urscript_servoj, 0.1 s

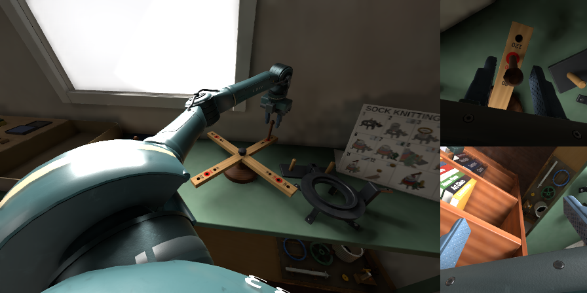R joints -24 139 53 89 -45 104 -142, 398 -257 405, 0 0 -100, 0 100 0, 110. L joints 88 42 -70 56 -108 93 17, 626 392 180, 21 7 -97, 9 -99 -5, 40. Torso joints 335. Base. Head 52 36. Camera 83 69 479, 49 64 -59, 79 -61 0
servoj([-0.4260, 2.4224, 0.9262, 1.5563, -0.7920, 1.8145, -2.4857]) # right
rq_move(0) # right
servoj([1.5436, 0.7328, -1.2292, 0.9825, -1.8843, 1.6290, 0.2885]) # left
rq_move(163) # left
set_torso([0.335])
set_base([0.000, 0.000, 0.0000])
set_head([0.9116, 0.6298])

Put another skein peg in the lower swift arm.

servoj([-0.4258, 2.4217, 0.9261, 1.5571, -0.7922, 1.8142, -2.4856]) # right
servoj([1.5580, 0.7285, -1.2282, 0.9752, -1.8833, 1.6422, 0.2846]) # left
